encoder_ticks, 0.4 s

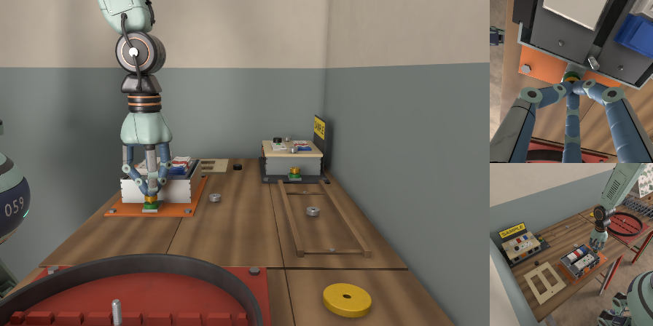R joints 4 23 132 2 18 7, 337 -21 50, 0 1 -100, 97 -22 0, 1, tips 0 -7 146, 8 5 146, -6 6 146. Torso joints 288. Base. Camera 464 -718 271, 8 97 -24, 100 -8 0
2089,2311,3554,2076,2249,2128,1,0,-7,146,8,5,146,-6,6,146,288,0,0,2048

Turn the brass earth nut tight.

2092,2323,3550,2078,2243,2748,0,0,-9,147,6,3,146,-7,4,146,288,0,0,2048
